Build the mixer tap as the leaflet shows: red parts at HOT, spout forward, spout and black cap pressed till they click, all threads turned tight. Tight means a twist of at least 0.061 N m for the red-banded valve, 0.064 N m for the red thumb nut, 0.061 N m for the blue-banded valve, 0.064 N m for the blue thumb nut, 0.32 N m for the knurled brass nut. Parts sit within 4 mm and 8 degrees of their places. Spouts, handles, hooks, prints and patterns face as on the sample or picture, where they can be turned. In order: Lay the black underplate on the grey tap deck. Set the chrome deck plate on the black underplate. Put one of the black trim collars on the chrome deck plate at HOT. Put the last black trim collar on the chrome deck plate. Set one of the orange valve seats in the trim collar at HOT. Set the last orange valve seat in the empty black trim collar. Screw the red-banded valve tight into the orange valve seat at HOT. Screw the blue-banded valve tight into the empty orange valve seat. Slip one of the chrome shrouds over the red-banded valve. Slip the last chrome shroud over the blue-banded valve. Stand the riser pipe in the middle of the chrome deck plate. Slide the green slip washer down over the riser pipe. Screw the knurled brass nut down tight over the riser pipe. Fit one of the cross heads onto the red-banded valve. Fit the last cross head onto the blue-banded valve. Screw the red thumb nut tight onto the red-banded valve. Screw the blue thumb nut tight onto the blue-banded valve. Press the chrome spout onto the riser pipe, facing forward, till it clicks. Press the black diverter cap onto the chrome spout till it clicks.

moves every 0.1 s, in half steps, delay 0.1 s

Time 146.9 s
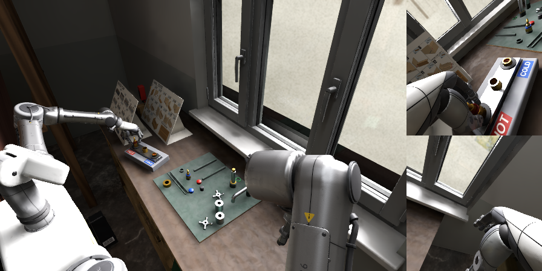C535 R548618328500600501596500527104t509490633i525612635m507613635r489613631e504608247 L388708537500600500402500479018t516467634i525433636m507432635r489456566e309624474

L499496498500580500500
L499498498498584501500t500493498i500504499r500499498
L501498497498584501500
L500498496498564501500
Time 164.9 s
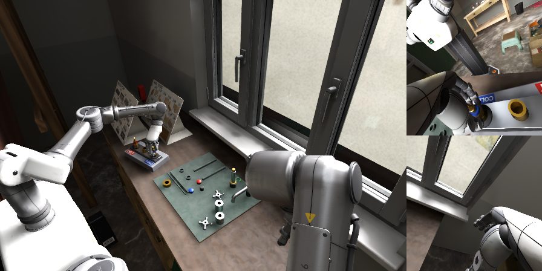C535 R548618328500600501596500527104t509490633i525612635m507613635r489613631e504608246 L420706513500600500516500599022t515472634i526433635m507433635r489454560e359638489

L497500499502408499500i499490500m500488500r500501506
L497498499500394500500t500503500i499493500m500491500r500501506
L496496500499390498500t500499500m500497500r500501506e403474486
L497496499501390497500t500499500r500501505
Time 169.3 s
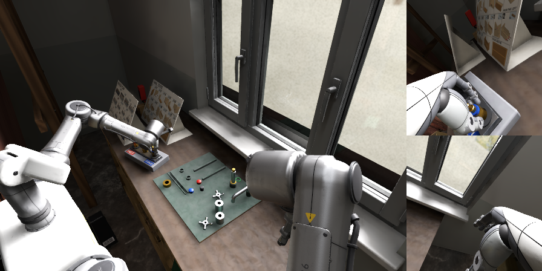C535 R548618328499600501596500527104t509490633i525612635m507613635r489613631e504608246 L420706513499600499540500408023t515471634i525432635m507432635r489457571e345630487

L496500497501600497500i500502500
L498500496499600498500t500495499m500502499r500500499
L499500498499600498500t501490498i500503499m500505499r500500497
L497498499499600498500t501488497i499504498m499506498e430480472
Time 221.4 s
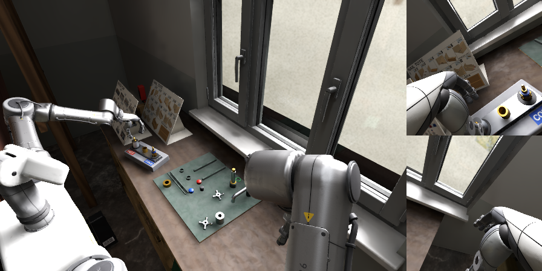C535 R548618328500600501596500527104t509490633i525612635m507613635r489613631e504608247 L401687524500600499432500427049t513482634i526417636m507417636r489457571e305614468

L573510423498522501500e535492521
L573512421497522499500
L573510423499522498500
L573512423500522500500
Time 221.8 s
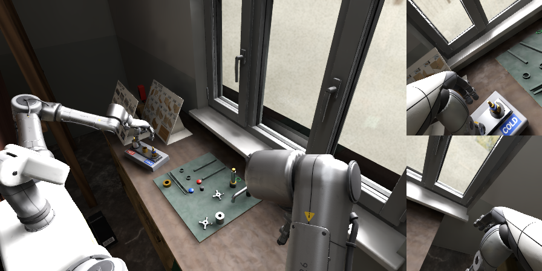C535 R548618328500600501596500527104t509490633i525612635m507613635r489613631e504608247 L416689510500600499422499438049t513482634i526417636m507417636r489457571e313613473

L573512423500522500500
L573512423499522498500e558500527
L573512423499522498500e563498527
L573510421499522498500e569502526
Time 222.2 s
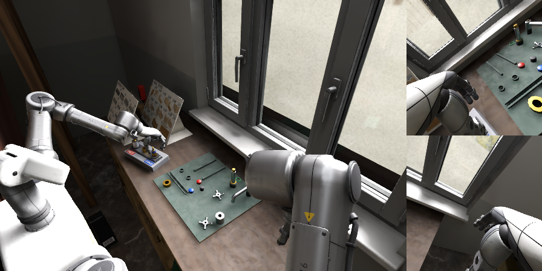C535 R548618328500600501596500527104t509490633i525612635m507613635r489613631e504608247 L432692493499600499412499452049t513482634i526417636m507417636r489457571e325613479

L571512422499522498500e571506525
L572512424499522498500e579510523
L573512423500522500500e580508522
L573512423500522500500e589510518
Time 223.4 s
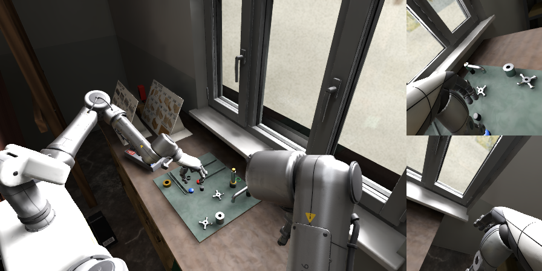C535 R548618328500600501596500527104t509490633i525612635m507613635r489613631e504608247 L482701443499600500400499499049t513482634i526417636m507417636r489457571e383619483

L572512424499520498500e593514471
L572510424501520497500e592510465
L570510425501522497500e588510461
L567508428499522498500e583510456
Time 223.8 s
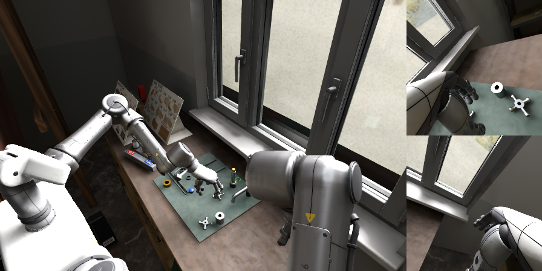C535 R548618328500600501596500527104t509490633i525612635m507613635r489613631e504608247 L498703426499600500401499516049t513482634i526417636m507417636r489457571e403620475

L555514444499516498500e566514462
L533520463501510497500
L513520482
L503508496
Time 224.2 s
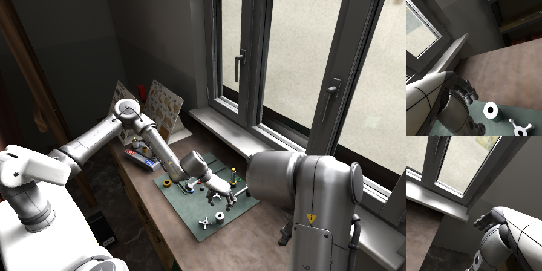C535 R548618328500600501596500527104t509490633i525612635m507613635r489613631e504608247 L507708417499600501403499524049t513482634i526417636m507417636r489457571e414624469

L498500501499500498500
hold
hold
L493510486
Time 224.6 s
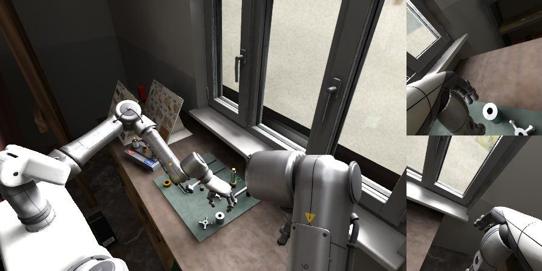C535 R548618328500600501596500527104t509490633i525612635m507613635r489613631e504608247 L507708416500600500403500524049t513482634i526417636m507417636r489457571e414624469

L489522474
L490530476
L493532486
L495530494
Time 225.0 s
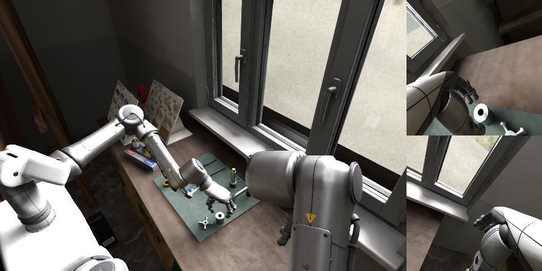C535 R548618328500600501596500527104t509490633i525612635m507613635r489613631e504608247 L505715412500600500403500524049t513482634i526417636m507417636r489457571e415631469

L496526497
L497516499
hold
hold
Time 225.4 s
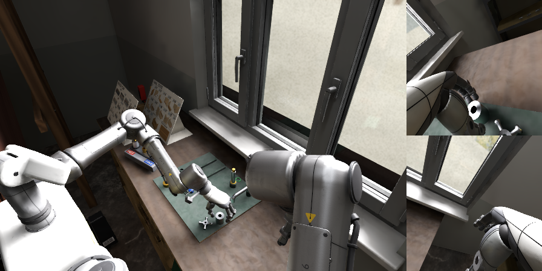C535 R548618328500600501596500527104t509490633i525612635m507613635r489613631e504608247 L505718412500600500403500524049t513482634i526417636m507417636r489457571e415635470

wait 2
Lt500498500i500502500m500503500
Lt501495500i500505500m500506500
Lt501495500i500505500
Lt501495500i500505500m500506500
Lt501496500i500505500m500506500
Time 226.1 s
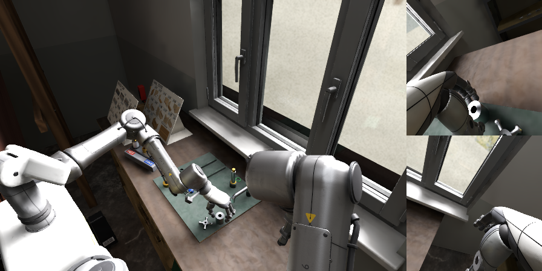C535 R548618328500600501596500527104t509490633i525612635m507613635r489613631e504608247 L505718412500600500403500524038t514477634i526422636m507423636r489457571e415635470

Lt501496500i500505500m500506500
Lt501496500i500505500m500506500
Lt500501500i500505500m500501499
Li500503500
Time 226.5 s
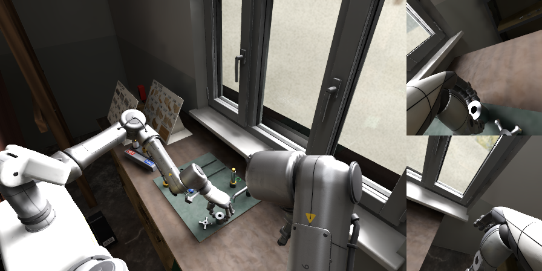C535 R548618328500600501596500527104t509490633i525612635m507613635r489613631e504608247 L505718412500600500403500524031t514475634i526427636m507428636r489457571e415635470

Lt501494499m500504499
Lt501488498i499502499m500506499r500500497
Lt501490498i499501499m500504499
Lt501491498i499503499m500505498r500500497
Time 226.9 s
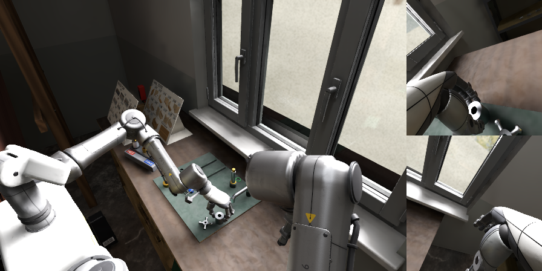C535 R548618328500600501596500527104t509490633i525612635m507613635r489613631e504608247 L505718412500600500403500524030t514474634i526428636m507428636r489457569e415635470

Lt501491498r500500497
Lt501491498r500500497
Lt501491498r500500497
Lt501491498r500499497
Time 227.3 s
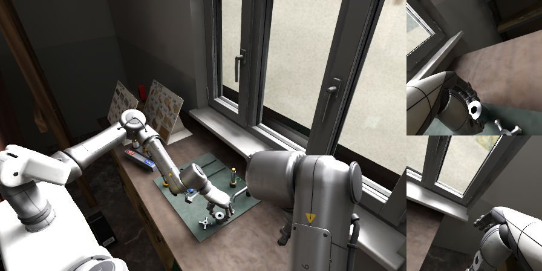C535 R548618328500600501596500527104t509490633i525612635m507613635r489613631e504608247 L505718412500600500403500524030t515474634i525428635m507428635r489457566e415635470

L496496500t501491498r500499497
L496486500t501491499
L495476503t501491499r500499498
L481474521500496500500e481474512
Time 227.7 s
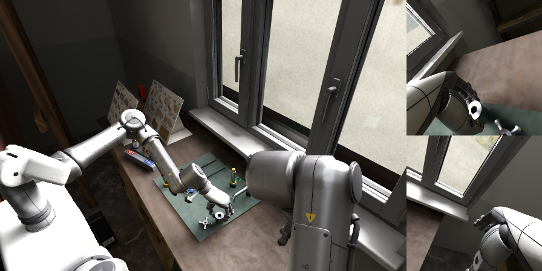C535 R548618328500600501596500527104t509490633i525612635m507613635r489613631e504608247 L505716412500600500403500524030t514474634i525428636m507428635r489456562e415633470

L464476540500492500500e462476523
L447476560500488500500t501490498i500504499m499506498r500499499e443478533
L436478572500484500500t501489498i500505499e428480538
L433476576498484501500t501488498m500507498r500499499
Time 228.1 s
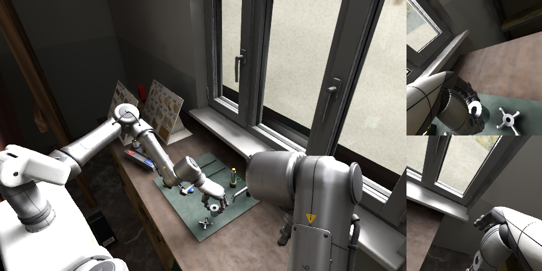C535 R548618328500600501596500527104t509490633i525612635m507613635r489613631e504608247 L497711422500600500401500517030t514474634i526428635m507428635r489454561e402628477

L431476577498484501500t501488497
L431476577501484502500t501488497
L431476577501484502500t501488497
L432476579500482500500t501488497m499508497e415474518
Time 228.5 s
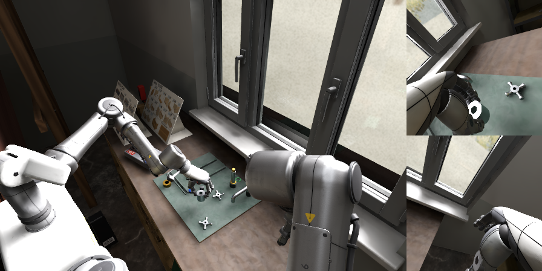C535 R548618328500600501596500527104t509490633i525612635m507613635r489613631e504608247 L482706439500600500400500505029t515474634i526428636m507428636r489454560e382624484

L432476579500482500500t501489498
L432476579501484502500t501489498
L431478577501484502500t501488497
L434474578501484502500t501488497
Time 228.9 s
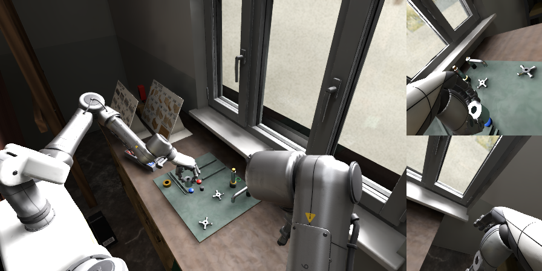C535 R548618328500600501596500527104t509490633i525612635m507613635r489613631e504608246 L466701458501600500401501490029t515474634i526428636m506429635r489454560e362619486

L434476578501484502500t501488498e422472492
L434474578500484500500t501488498e422472487
L431474577500482500500t501488498e423478485
L431476577501482502500t501488497e429482484
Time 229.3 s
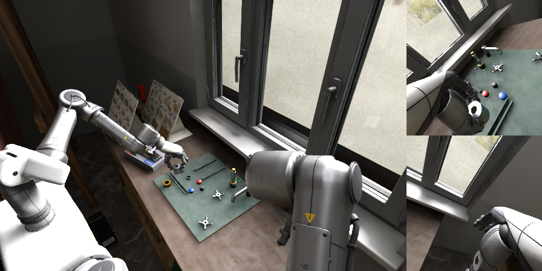C535 R548618328500600501596500527104t509490633i525612635m507613635r489613631e504608246 L453696473501600500402501479029t515474634i526428636m506429635r489454560e344614484

L433476576501484502500t501488497e435484481
L434476578500484500500t500488497e438486479
L434476578500484500500t500488497e443490479
L433474576501482502500t500488498e447490479
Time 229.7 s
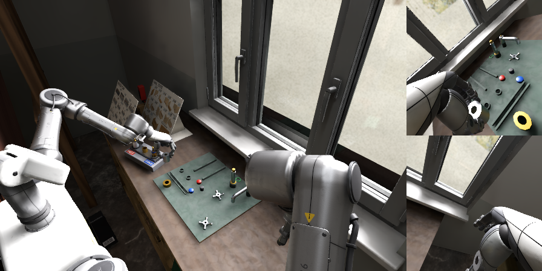C535 R548618328500600501596500527104t509490633i525612635m507613635r489613631e504608247 L439691491501600500406501467029t515474634i526428636m506429635r489454560e329611479

L433474576501482502500t500488498e452492479
L435476575501484502500t500488498e459494480
L440480568500486500500t500488497e467498483
L457496548500490500500t500488497
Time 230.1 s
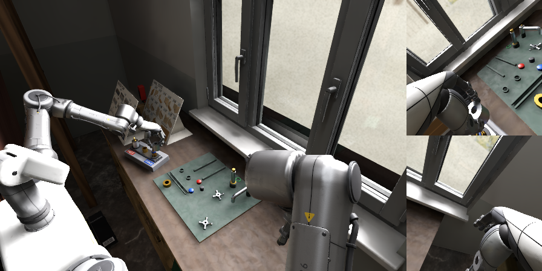C535 R548618328500600501596500527104t509490633i525612635m507613635r489613631e504608247 L425686507500600500410500455029t515474634i526428636m506429635r489454560e318610474

L476510528503494501500t500488497
L488510513503496501500t500488497
Lt500488497
Lt500488497
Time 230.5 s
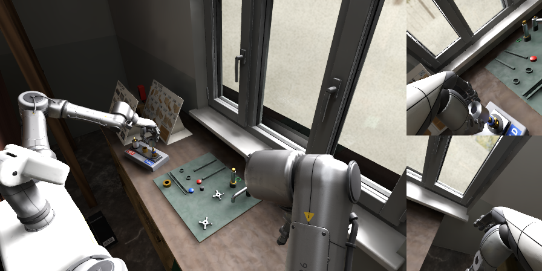C535 R548618328500600501596500527104t509490633i525612635m507613635r489613631e504608247 L420688513500600500413500451029t515474634i526428636m506429635r489454560e317611474

Lt500488498
Lt500489498
Lt500489498
L501498497t500488497
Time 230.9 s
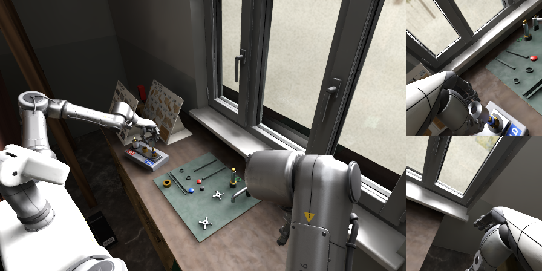C535 R548618328500600501596500527104t509490633i525612635m507613635r489613631e504608247 L420688513500600500413500451029t515474634i526428636m506429635r489454560e317611474

Lt500488497
Lt500488497
Lt500488498i499505499
Lt500489498
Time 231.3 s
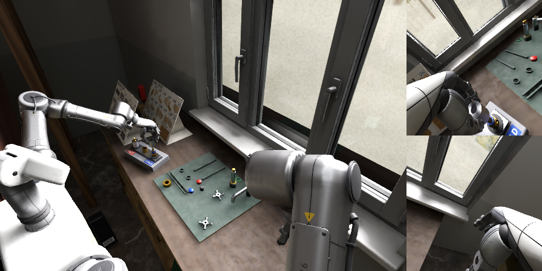C535 R548618328500600501596500527104t509490633i525612635m507613635r489613631e504608247 L420688513500600500413500451029t515474634i526428636m506429635r489454560e317611474

Lt500488498
L498506496t500488497
L496522497498500496500t500488497
L497534499t500488497
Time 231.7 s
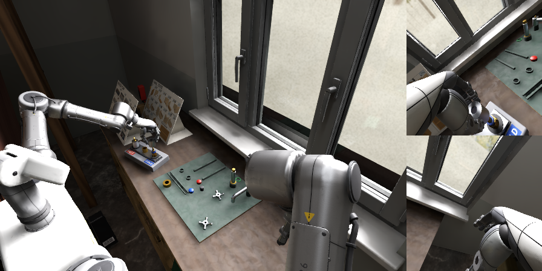C535 R548618328500600501596500527104t509490633i525612635m507613635r489613631e504608247 L420689512501600500413501452029t515474634i526429636m506429635r489454560e317612474

L497538499t500488498
L497534499t500488498
L497526499t500488498
L498520496t500488497
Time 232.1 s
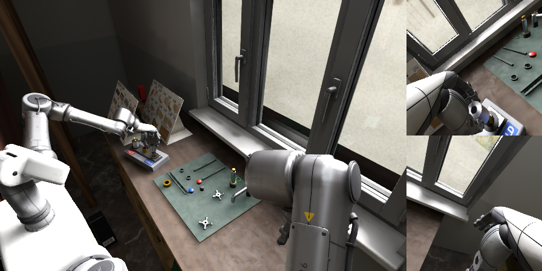C535 R548618328500600501596500527104t509490633i525612635m507613635r489613631e504608247 L420698513502600499413501452029t514474634i526429636m506429635r489454560e318615476

L498518496t500488497
L499520498t500488497
L499520498t500488498
L497520499t499488498
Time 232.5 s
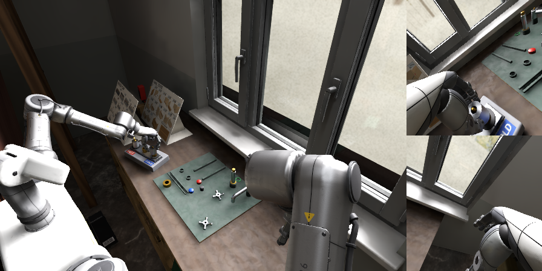C535 R548618328500600501596500527104t509490633i525612635m507613635r489613631e504608247 L420702512502600499413501452029t515474634i526429636m506429635r489454560e319617477

L497518499t499488498
L497514499t499488497
L499506498t499489497
Lt499488497
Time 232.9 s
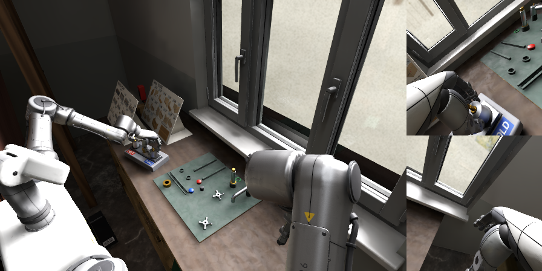C535 R548618328500600501596500527104t509490633i525612635m507613635r489613631e504608247 L420706512502600499413501451029t515474634i526429636m506429635r489454560e320618478

Lt499488498
Lt499489498
Lt500494499i499503499m500504498
Lt500500499i500500501m500501500
Li500499500m500499500
Lt500501500
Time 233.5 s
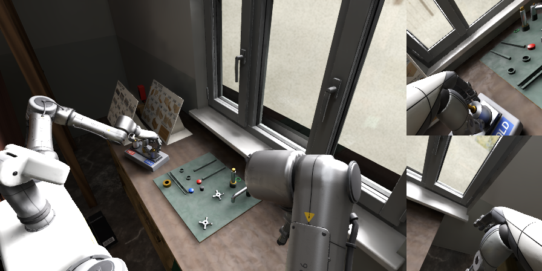C535 R548618328500600501596500527104t509490633i525612635m507613635r489613631e504608247 L420706512502600499413501452031t514475634i526428636m506428636r489454560e320618478

Li500499499m500499500
Lt500501500i500499500m500499500
Lt499504500i500494500m500495500r500500501
Lt499507500i500490500m500489500r500502505
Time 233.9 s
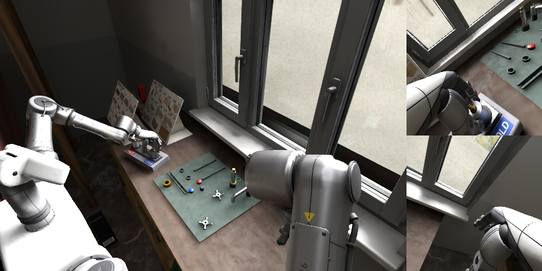C535 R548618328500600501596500527104t509490633i525612635m507613635r489613631e504608247 L420706512502600499413501452035t514477634i526425636m506425636r489454560e320618478

Lm500491500r500503507
Lt500503500r500503507
Lr500501506
Lt500499500
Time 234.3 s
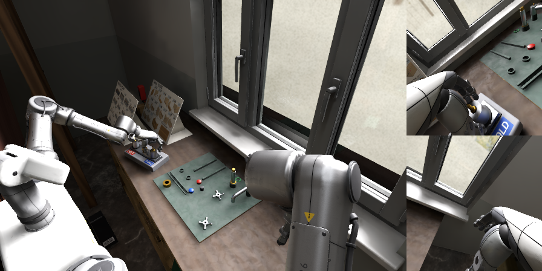C535 R548618328500600501596500527104t509490633i525612635m507613635r489613631e504608247 L420706512502600499413501451049t513482634i526417636m506417636r489457568e320618478

hold
Lr500500501
L497486499
L497464499
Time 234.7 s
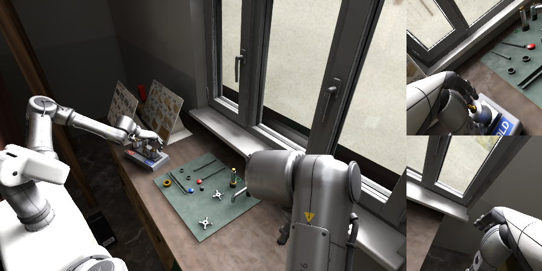C535 R548618328500600501596500527104t509490633i525612635m507613635r489613631e504608247 L420705512502600500413501452049t513482634i526417636m506416636r489457571e319618477

L511446495e504472494
L529440486
L554452473500502500500
L578476463
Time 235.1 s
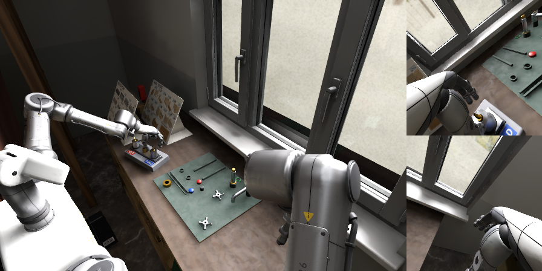C535 R547617328500600501596500527104t509490633i525612635m507613635r489613631e504608247 L424694511502600500413502452049t513482634i526417636m506416636r489457571e322613477

L593492458501504502500
L597496456
L596494454500504500500e591496522
L594494455e591496517
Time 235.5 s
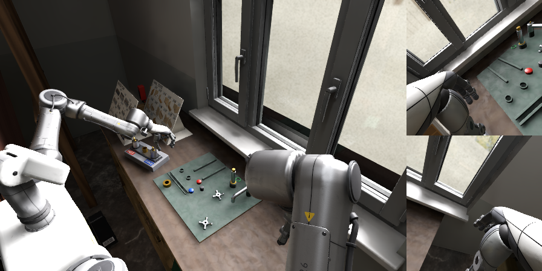C535 R548618328500600500596500527104t509490633i525612635m507613635r489613631e504608247 L445693502501600499411500454049t513482634i526417636m506416636r489457571e340613483

L594494455500502500500e594500513
L594496455500504500500e594504509
L595494457e596504504
L595496457502502499500e599504497
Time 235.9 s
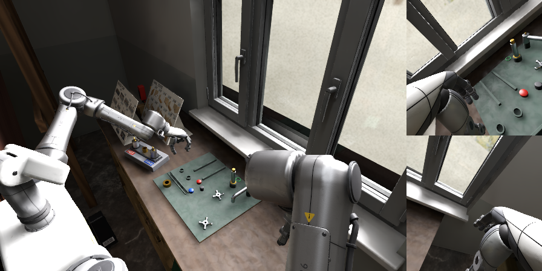C535 R548618328500600501596500527104t509490633i525612635m507613635r489613631e504608246 L469692491500600499410500456049t513482634i526417636m506416636r489457571e361612484

L594494455501504497500e598502491
L594494455
L594494455502502499500
L593496458502502499500
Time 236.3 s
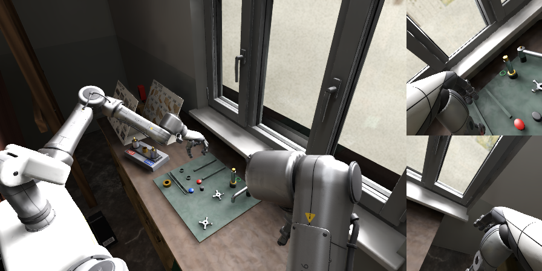C535 R548618328500600501596500527104t509490633i525612635m507613635r489613631e504608246 L488691482500600499409500458049t513482634i526417636m506416636r489457571e382613482

L593494458500504500500e597508470
L593494458e596506463
L592494456501504497500e592512461
L589496458e588514456
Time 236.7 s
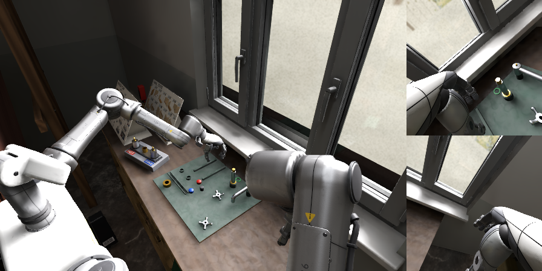C535 R548618328500600501596500527104t509490633i525612635m507613635r489613631e504608246 L509690473499600499408499460049t513482634i526417636m506416636r489457571e402614474

L571502467502502499500
L544512480
L521514492
L504508498
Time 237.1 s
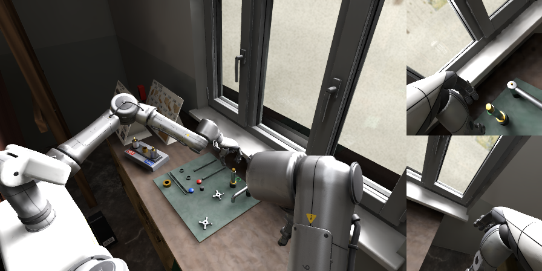C535 R548618328500600501596500527104t509490633i525612635m507613635r489613631e504608247 L523693467499600500408499461049t513481634i526417636m506416636r489457571e413618468

hold
L496498500
hold
hold
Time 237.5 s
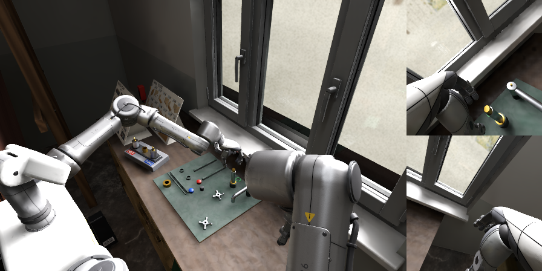C535 R548618328500600501596500527104t509490633i525612635m507613635r489613631e504608246 L523693467500600500408500461049t513481634i526417636m506416636r489457571e413618468

hold
L496498502
L495498503
hold
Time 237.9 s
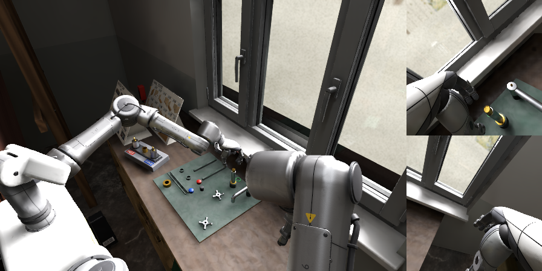C535 R548618328500600501596500527104t509490633i525612635m507613635r489613631e504608246 L523693467500600500408500461049t513481634i526417636m506416636r489457571e413618468

hold
L497498499
L499500498t500498500i500502500m500502500
L502512490t501495500i500506500m500506500
L502524481
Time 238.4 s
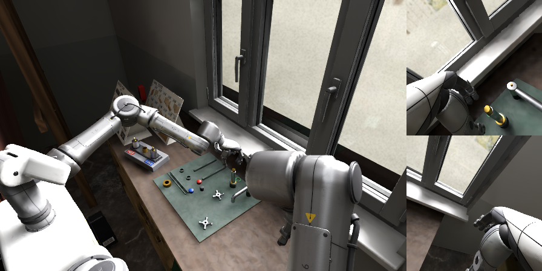C535 R548618328500600501596500527104t509490633i525612635m507613635r489613631e504608246 L523695465500600500408500461042t514479634i526420636m506420636r489457571e414619468

L504532480t501496500i500506500m500506500
L504532482t501496500
L503530487t500498499m500502499
L499526494t500493499i499504499m500504499r500500498
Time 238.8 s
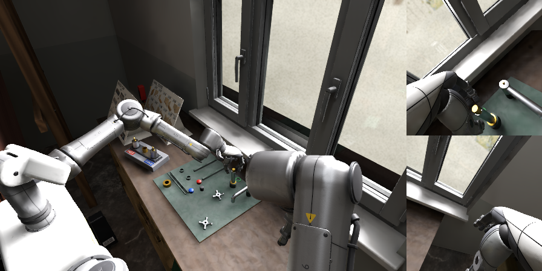C535 R548618328500600501596500527104t509490633i525612635m507613635r489613631e504608247 L525701462499600500408499461034t514475634i526425636m506425635r489457571e416624467

L496522497t500499500i499500500m501500500r500500501
L497522499t500499500i500501500m500501500r500500501
L497524499t500502501i500498500m500498500e507516496
L497524499m500499500e507516496
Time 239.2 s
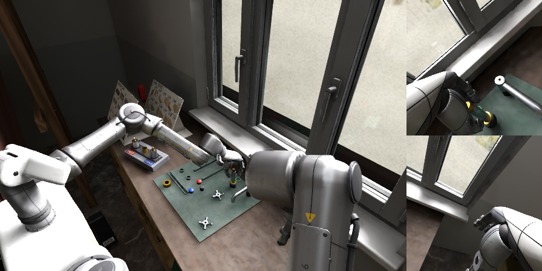C535 R548618328500600501596500527104t509490633i525612635m507613635r489613631e504608247 L525707462500600500408499461031t515473634i526426635m507426635r489457571e417627467

L497522499i500499500e504518498
L496522500e505516497
Le504512498
L497502499
